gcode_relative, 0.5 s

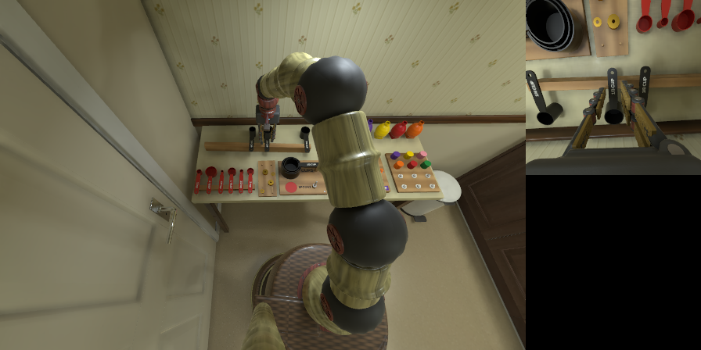R 633 237 87, -1 -1 -100, -8 100 0, 32. Camera 43 201 866, 46 4 -89, 10 -100 0

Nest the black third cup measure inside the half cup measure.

G91 G1 X-1.1 Y-0.3 Z-19.1 A0.0 B0.0 C-0.5 S31.8
